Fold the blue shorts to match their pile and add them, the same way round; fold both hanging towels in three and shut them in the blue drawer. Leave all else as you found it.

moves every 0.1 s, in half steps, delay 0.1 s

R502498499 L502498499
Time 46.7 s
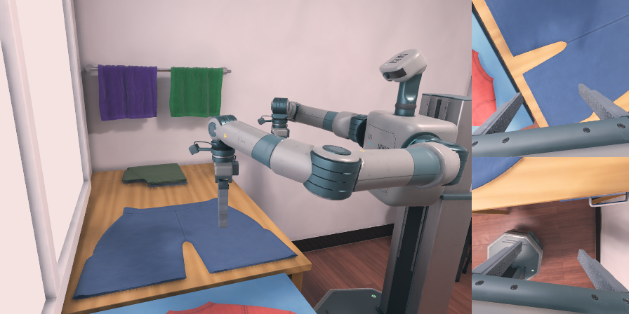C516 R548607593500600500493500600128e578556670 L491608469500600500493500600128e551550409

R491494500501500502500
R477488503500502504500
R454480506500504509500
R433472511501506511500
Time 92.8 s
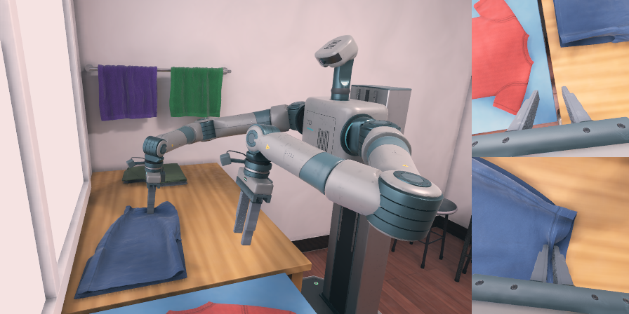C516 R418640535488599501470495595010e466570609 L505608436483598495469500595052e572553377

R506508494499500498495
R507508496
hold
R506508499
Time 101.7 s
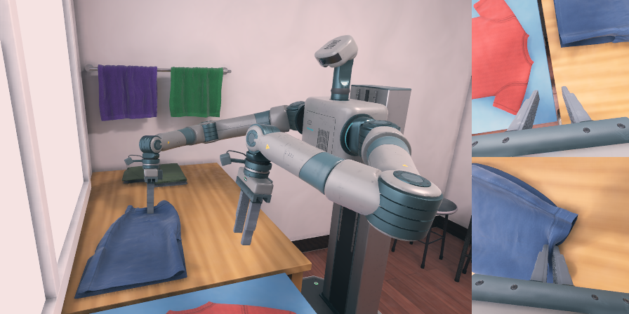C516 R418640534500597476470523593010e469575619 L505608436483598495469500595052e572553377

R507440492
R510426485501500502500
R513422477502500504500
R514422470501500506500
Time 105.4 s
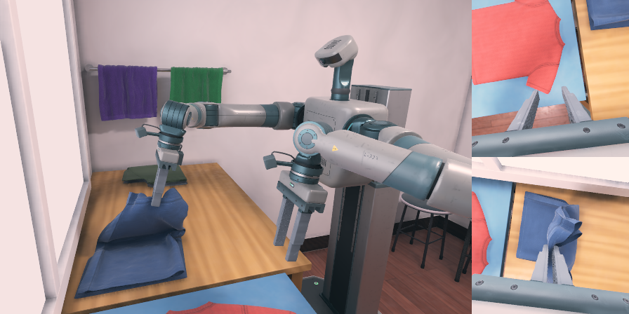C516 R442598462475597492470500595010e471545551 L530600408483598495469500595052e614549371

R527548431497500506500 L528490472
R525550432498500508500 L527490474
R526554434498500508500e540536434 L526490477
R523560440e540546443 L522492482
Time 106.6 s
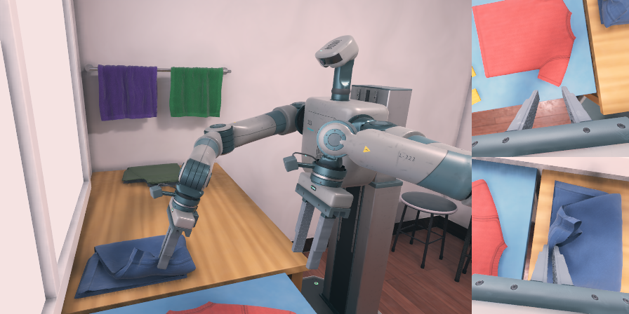C516 R452631435466594490470499596010e487562526 L538598399483598495469500595052e627548373

hold
hold
R501500502
hold
hold
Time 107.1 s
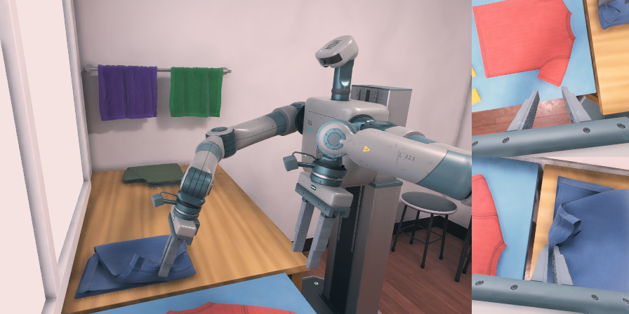C516 R452634434466593490470500595010e488565525 L538598399483598495469500595052e626548373

hold
hold
hold
L500498504
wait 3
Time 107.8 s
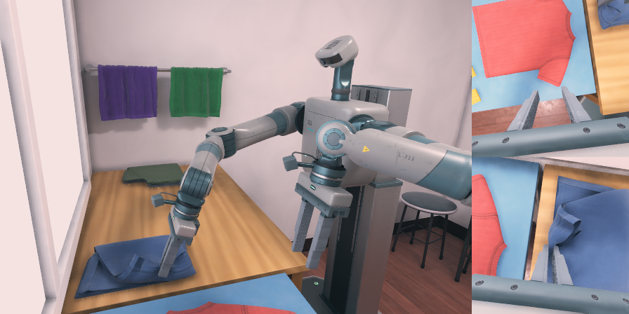C516 R452634433466593490470500595010e488565525 L538598400483598495469500595052e626548373

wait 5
R503498496496498500510
R506496490492498498522
R508496485489498497500
R509494482489500497513
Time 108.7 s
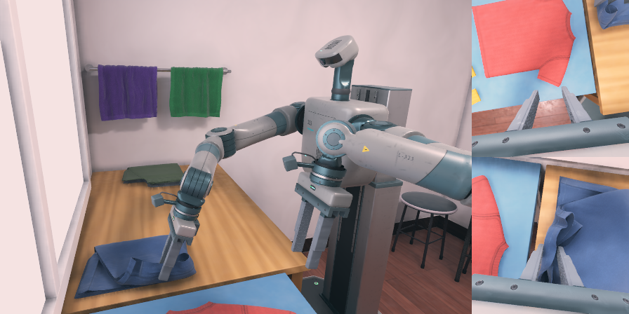C516 R453634432467593487470502595032e488565525 L538598400483598495469500595052e626548373

R509494482489500497500
R508494480489500497500
R509494479489500497500
R510494477489500497500
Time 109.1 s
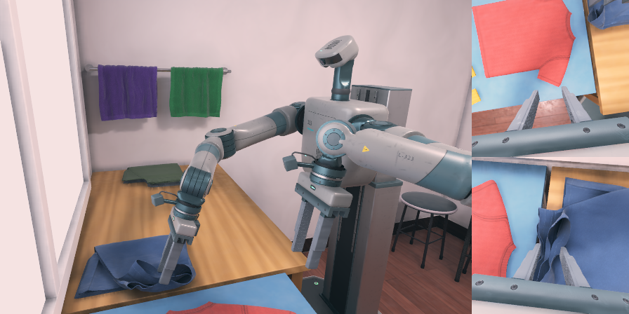C516 R454634429468593482470508595045e487565526 L538598400483598495469500595052e626548373

R511496474489500497500
R511496474489500497500
R511496474489500497500
R511494474490500498500
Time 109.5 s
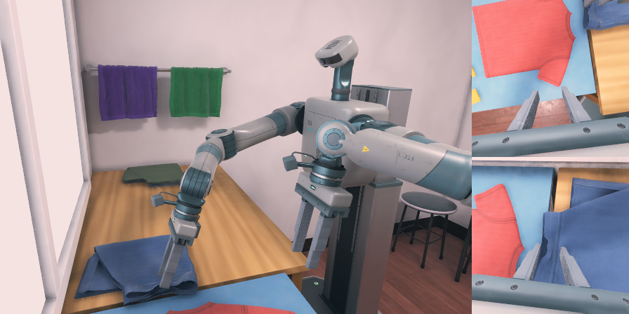C516 R455634424470592476470515594045e488566525 L538598400483598495469500595052e626548373

R511496474490500498500
R511496474489500497500
R511498474489500497500
R511498474487500498500
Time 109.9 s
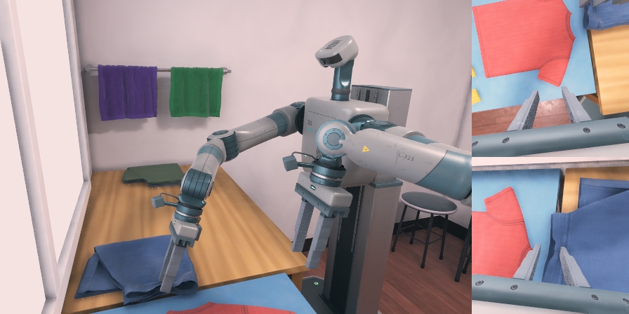C516 R456633420471592472470520593045e490567523 L538598400483598495469500595052e626548373

R512500476487500498500
R510500477489500497500
R510500477489500497500
R510498477489500497500
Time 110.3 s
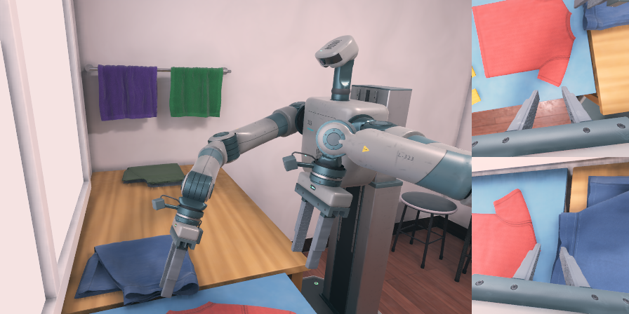C516 R458634415473590465471527592045e491568523 L538598400483598495469500595052e626548373

R509498482
hold
hold
hold
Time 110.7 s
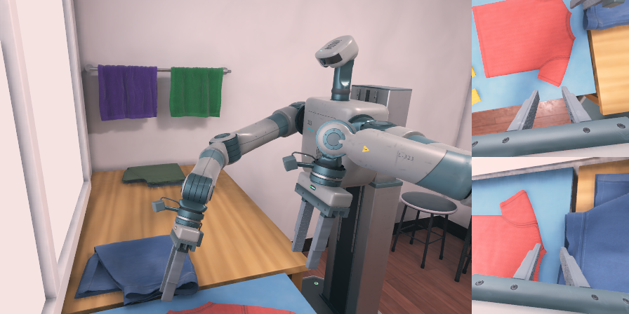C516 R459634411474589462471531591045e492569521 L538598400483598495469500595052e626548373

hold
hold
hold
R501496506
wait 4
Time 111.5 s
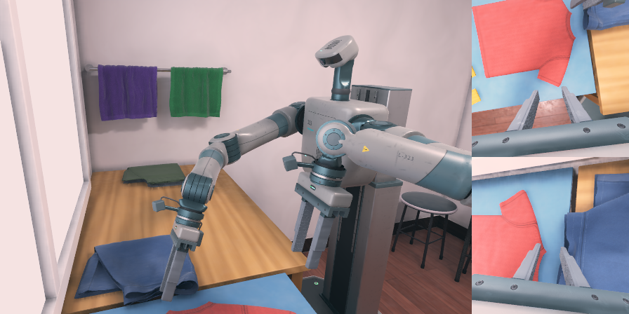C516 R459634412474589462471531591045e492569522 L538598400483598495469500595052e626548373

R496480518499514494503
R492462532500528487504
R487446543500538482500
R485444549500542479500e484478513
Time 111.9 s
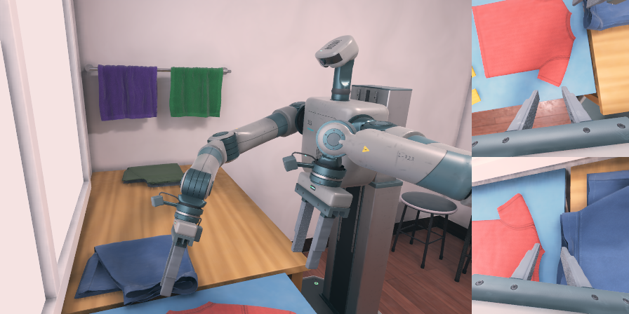C516 R459632414475589463478532592049e490568523 L538598399483598495469500595052e626548373

R487448548500544479500
R486452546500544479504
R485460544497544481500
R486470541496544484500
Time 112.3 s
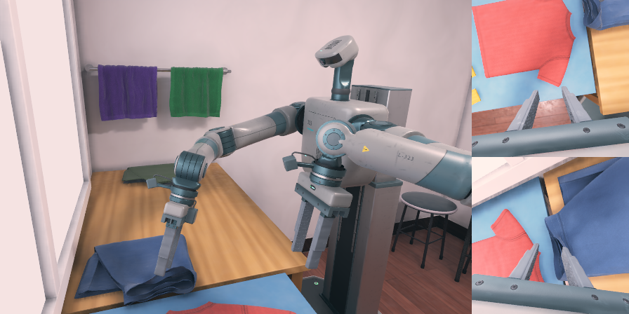C516 R456622422477592470508533594053e487564526 L538598400483598495469500595052e626548373

R485482540496546484500
R484488538495546487503
R484492538494546485500
R484494538495546487500
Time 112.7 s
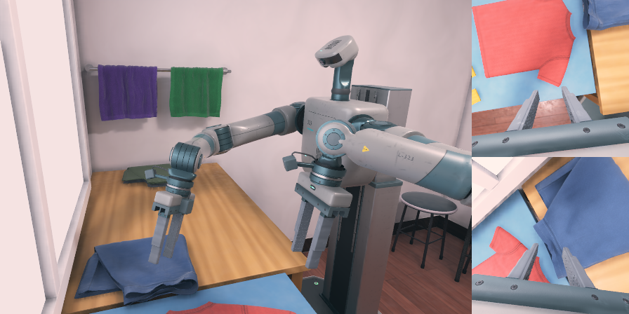C516 R453619428478594473536534587056e484563530 L538598400483598495469500595052e626548373

R484496538494546485500
R486496537495544487503
R483494536494546485500
R483494536494546485500
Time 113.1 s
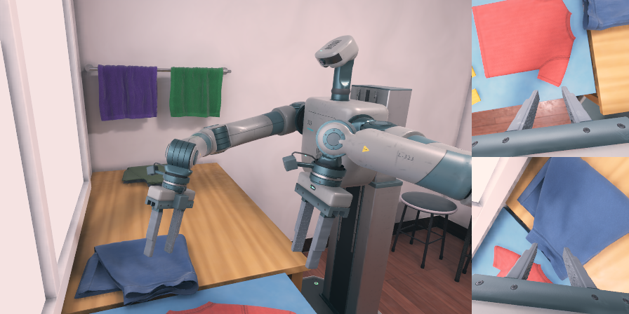C516 R450619434479595476560532573059e481564533 L538598400483598495469500595052e626548373

R484494538494546485500
R486496537495544487503
R484494538495544487500e493512513
R483494536495546487500
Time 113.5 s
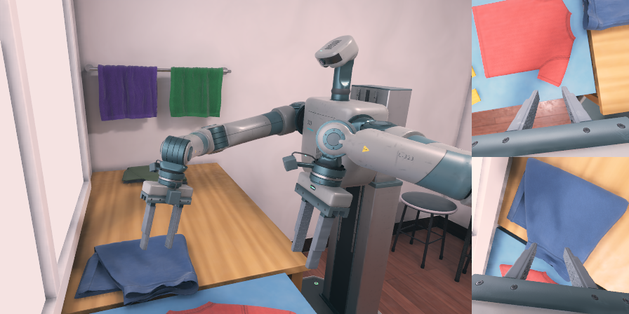C516 R447618440481596478579528554062e479564537 L538598400483598495469500595052e626548373

R485496535494546485500
R485496535495546487500
R486496537495546487500
R485496535493546488504
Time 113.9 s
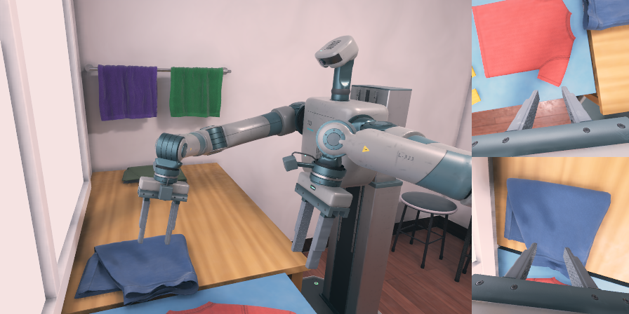C516 R444618445483596480593523530062e478566540 L538598400483598495469500595052e626548373

R484500533493546488500
R484504533496546488500
R483506532496546488500
R485506531497546490503
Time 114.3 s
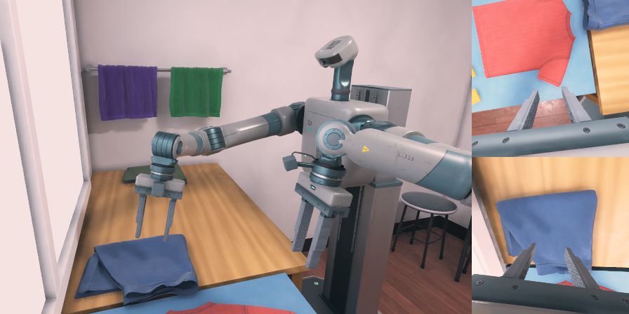C516 R441618451485597481599516503066e476568544 L538598400483598495469500595052e626548373

R485508531497546490500
R485508531497548490500
R483508532497548490500
R483508532497548490503
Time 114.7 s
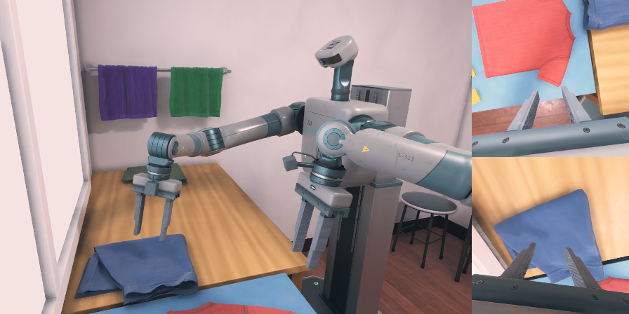C516 R439620455485598483597511479069e475569546 L538598400483598495469500595052e626548373

R484508529497546490500
R484510529496546488500
R484508529496546488500e503516505
R485508531497546490503
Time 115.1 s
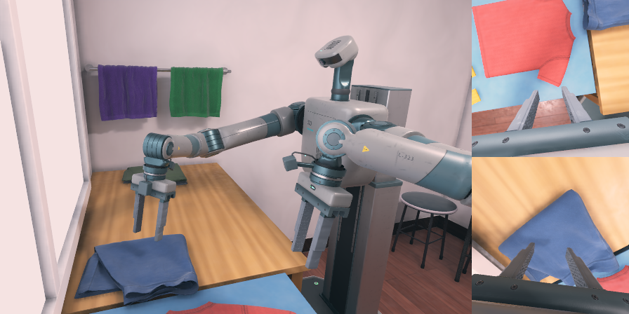C516 R436622460488598485587504451072e475571548 L538598400483598495469500595052e626548373

R485508531497548490500
R485510531497548490500
R485510531497548490500
R484508529497546490503
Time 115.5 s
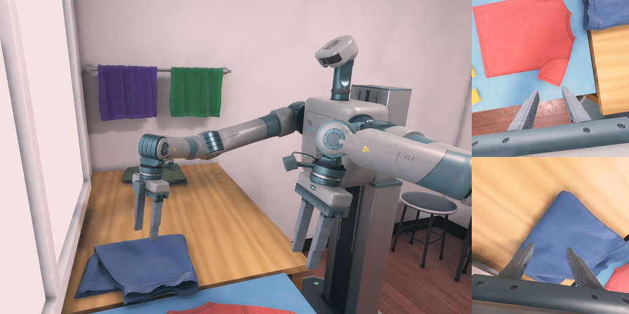C516 R433624465490599487570498429075e474573550 L538598400483598495469500595052e626548373

R485508528495546491500
R485508528495546491500
R486508530497546490500
R485508528497544490500
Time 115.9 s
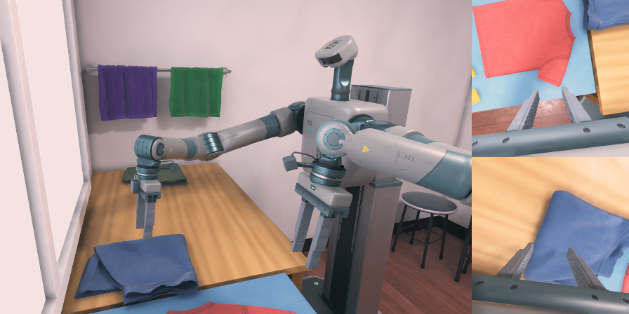C516 R430625469492599487548493413078e474575552 L538598400483598495469500595052e626548373

R489504522498532492500
R495502512498518496503
hold
hold
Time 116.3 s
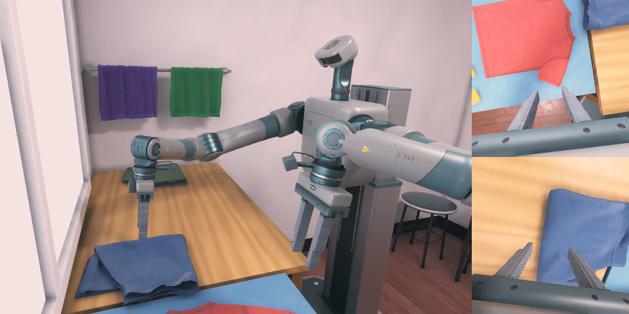C516 R428626472493599487532490406081e473576554 L538598400483598495469500595052e626548373

hold
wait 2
R501506502500498500497
R503514501499498498493
R503528501
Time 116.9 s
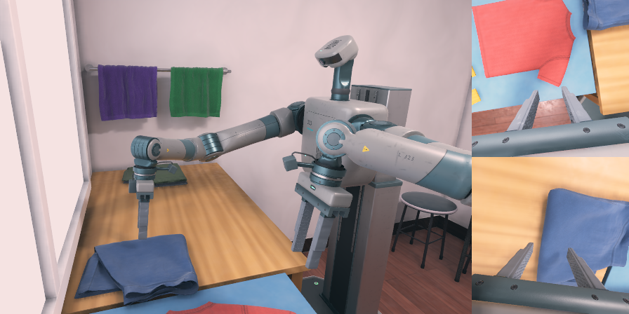C516 R428627472493599487532490406074e473577554 L538598400483598495469500595052e626548373

R504536500496500497496
R504542500496500497500
R503544501496500497500
R502538499496500497500
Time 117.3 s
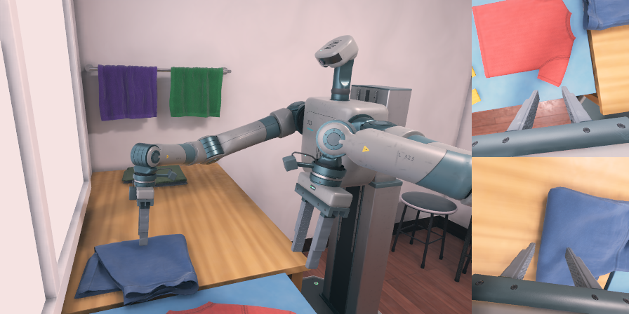C516 R429633472495599486532488406070e474579554 L538598400483598495469500595052e626548373

R503530501
R503518501
hold
hold
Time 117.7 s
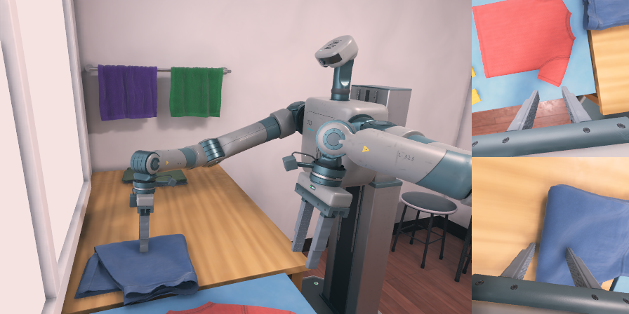C516 R429638471496599485532487406070e475582555 L538598400483598495469500595052e626548373

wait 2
R501500502
R503504501
R503506501
R503508501
R501506502
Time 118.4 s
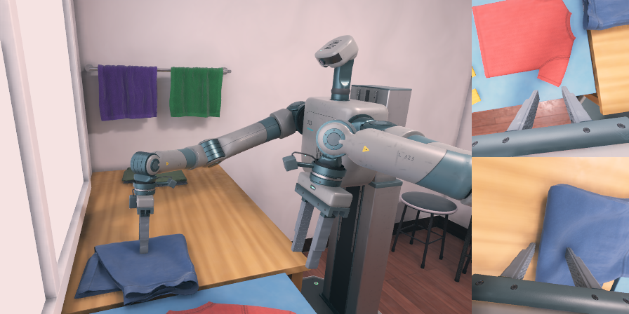C516 R429639471496599484532487406070e475583554 L538598400483598495469500595052e626548373

R500508500
R500508500
R500506500
hold
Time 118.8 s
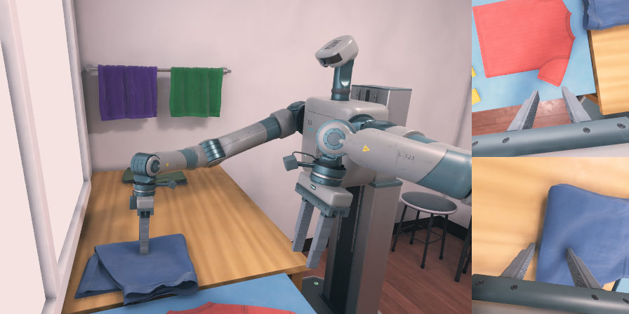C516 R429640471496599485532487406070e476583554 L538598400483598495469500595052e626548373

R501504502
hold
hold
hold
R500504500497500499493
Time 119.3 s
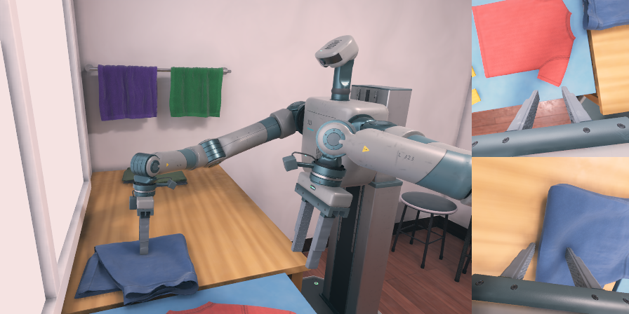C516 R429640471496599485532487406070e476583554 L538598400483598495469500595052e626548373

R502504499497500499489
R503504496496500500500
R503504496496500500494
R503504496495500498500
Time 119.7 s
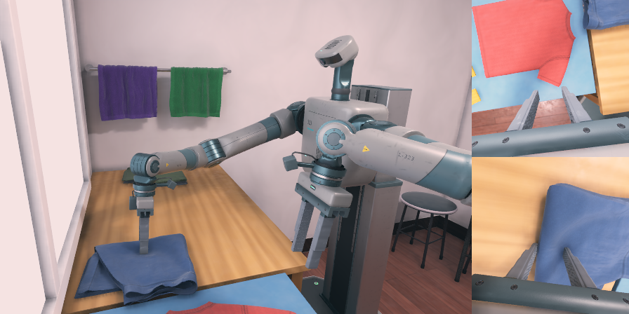C516 R429640471496599484532486406053e476583554 L538598400483598495469500595052e626548373

R503504496495500498496
hold
R503504496495500498495
R503504494
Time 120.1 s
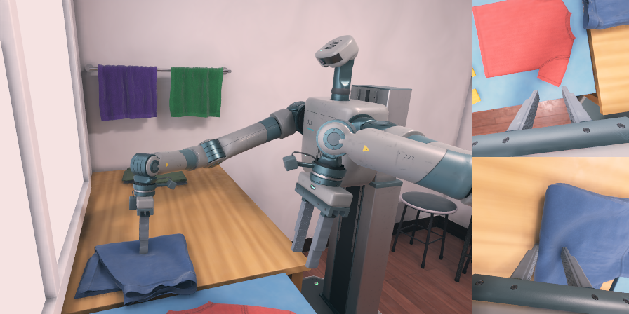C516 R429640470497598482532484406045e476583554 L538598400483598495469500595052e626548373

R504504495493500499495
R503504494493500499500
R504502495493500499495
R503504494492500498500
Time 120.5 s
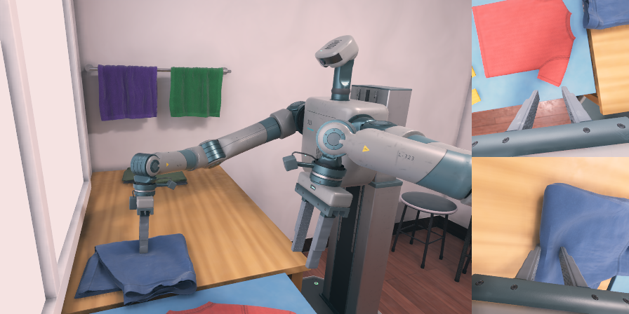C516 R429640470497598480531482407036e476584555 L538598400483598495469500595052e626548373

R503504494492500498495
R503504494492500498500
R504504495492500498495
R503504494
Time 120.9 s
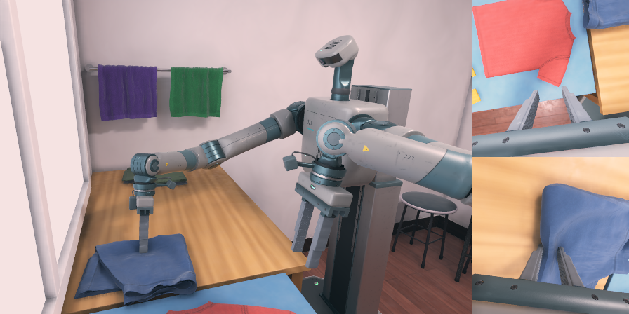C516 R429640469499597476531478408028e475585556 L538598400483598495469500595052e626548373

R504504495497500499494
hold
R504504495498500501495
R504506495
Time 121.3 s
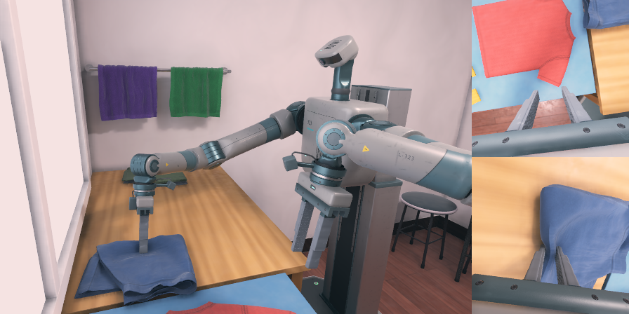C516 R430640468499597475531477408023e476586556 L538598400483598495469500595052e626548373

R504506495499500498494
hold
R505506497500500500492
R504506498500500500492
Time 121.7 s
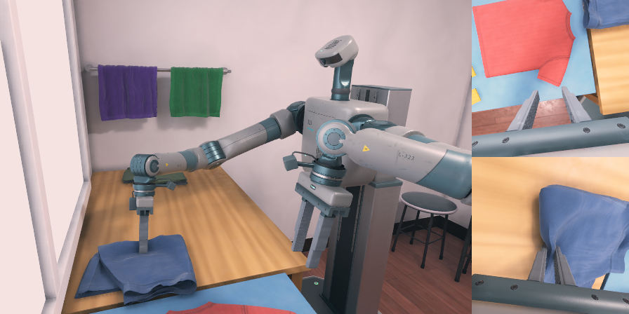C516 R430640467499597474531476408016e476585556 L538598400483598495469500595052e626548373

R504510500500500500494
R503510501500500500494
R503512501500500500495
R503510501500500500495
R505510502502500499495
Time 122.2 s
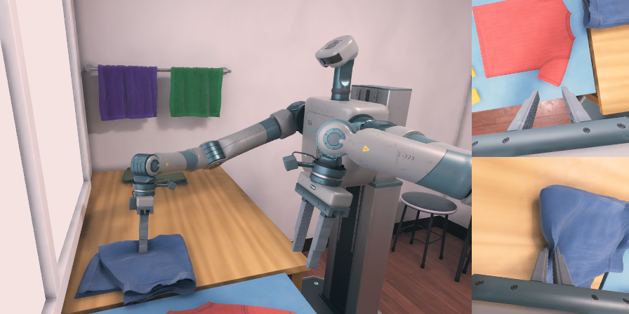C516 R430640467499596474532475408010e476585556 L538598400483598495469500595052e626548373

hold
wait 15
R505496504
R504480507
R501462511
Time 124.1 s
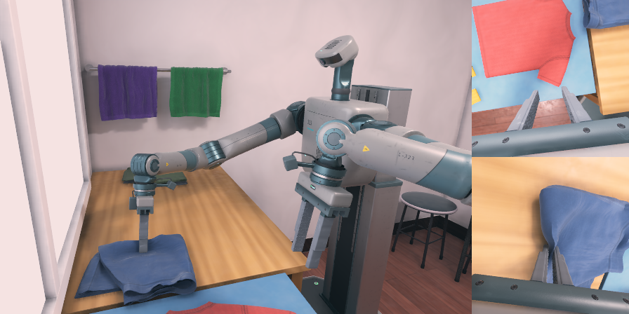C516 R430639467499597474532476408010e476585556 L538598400483598495469500595052e626548373

R501446515
R500430518 L502496504
R501420522
R502416526
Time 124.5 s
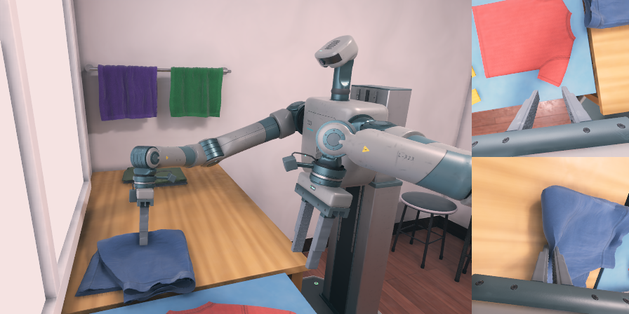C516 R430634468499597475532476408009e474582558 L538598399483598495469500595052e626548373

R502416530
R503418535
R504418537e486470516
R506418537
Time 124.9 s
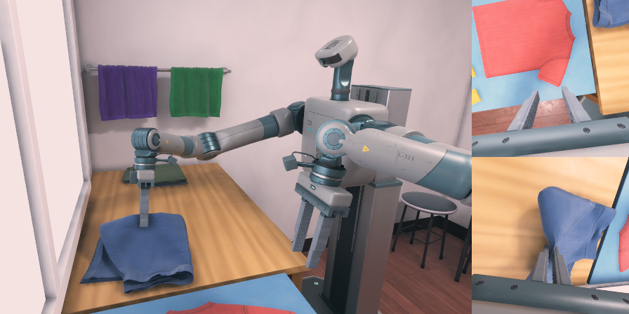C516 R430619473499597474531476408009e471577562 L538598400483598495469500595052e626548373

R504418538
R504422541
R504424546e480450535
R503428553502500499500e476434549
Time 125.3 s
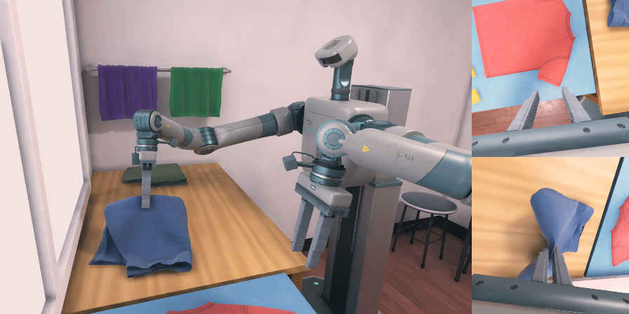C516 R431607478499597474531476408009e469572566 L538598400483598495469500595052e627548373

R503432557e477434555
R503434562502500499500e479430559
R504436563502500499500e483438559
R502436564e486434559
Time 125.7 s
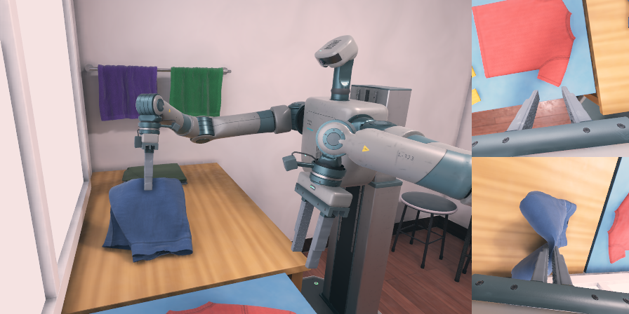C516 R431595487499597475531477408009e465562575 L538598400483598495469500595052e627548373

R503438566503500501500e490442553
R503438566e492444554
R503442566e496442556
R501444570502500499500e498444556
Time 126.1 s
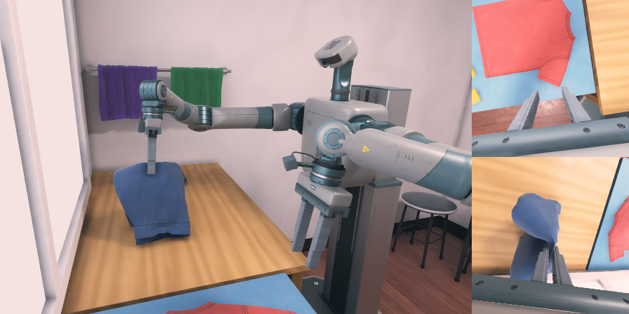C516 R431586496499597476531478408009e463552586 L538598400483598495469500595052e627548373

R500450572504500500500e502448560
R497458576e504450563
R495466580
R494472582503500501500
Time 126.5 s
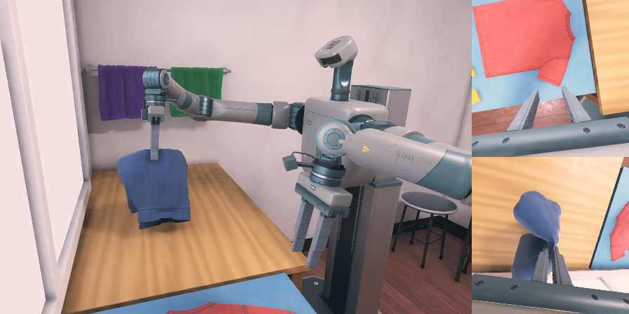C516 R431576509498598478531480407009e463543597 L538598400483598495469500595052e627548373

R492478583503500501500e508480562
R492482579504500500500e510470558
R492484574
R493484565503500501500
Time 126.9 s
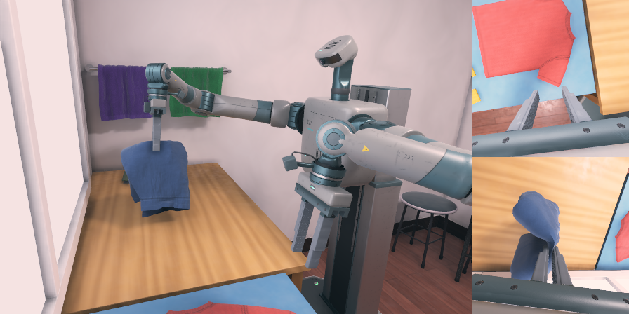C516 R430573521498598479531481407009e464539608 L538598400483598495469500595052e627548373

R497486554
R499490537
R500492521502500499500
hold
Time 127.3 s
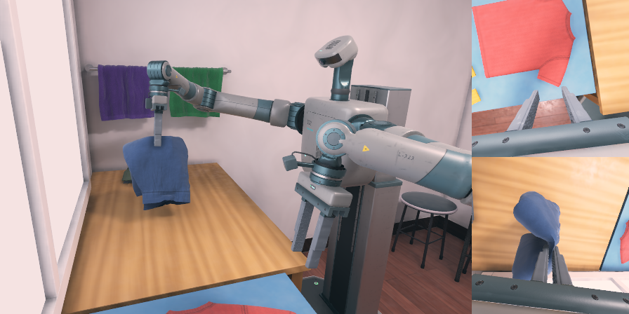C516 R429571531497598481531482407009e466536615 L538597400483598495469500595052e627548373

hold
hold
hold
hold
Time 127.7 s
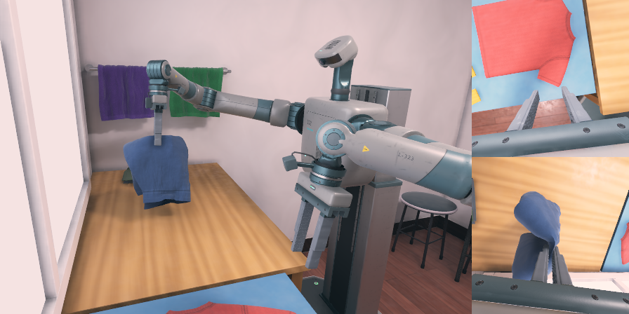C516 R429571532498598481531483407009e466536615 L538598400483598495469500595052e627548373

hold
hold
hold
hold
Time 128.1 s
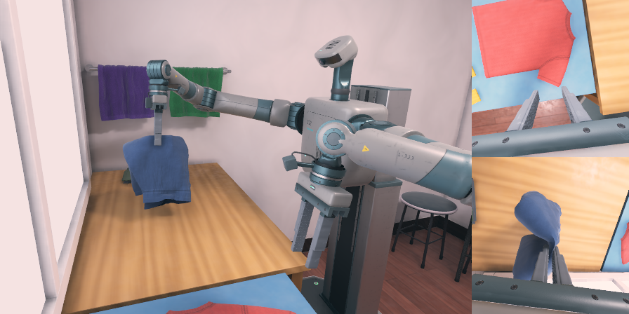C516 R429571532498598481531483407009e466536615 L538598400483598495469500595052e627548373

hold
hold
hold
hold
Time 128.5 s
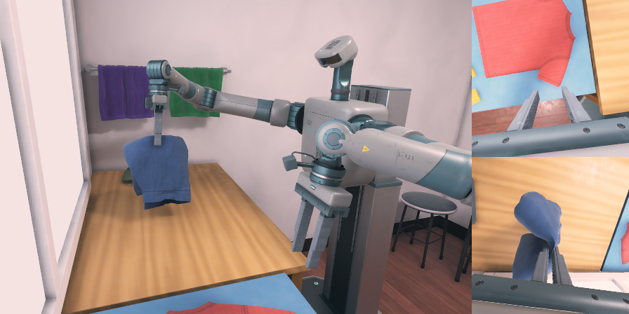C516 R429571532498598481531483407009e466536615 L538598400483598495469500595052e627548373

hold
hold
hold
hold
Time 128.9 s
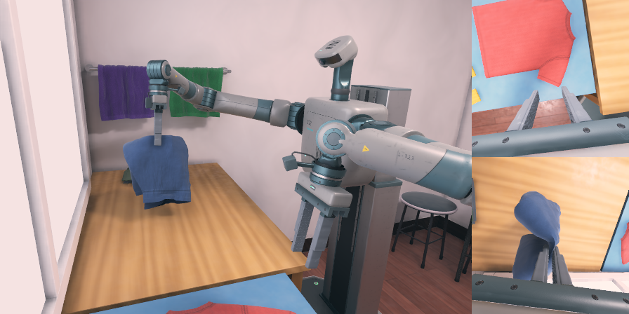C516 R429571532498598481531483407009e466536615 L538598400483598495469500595052e627548373

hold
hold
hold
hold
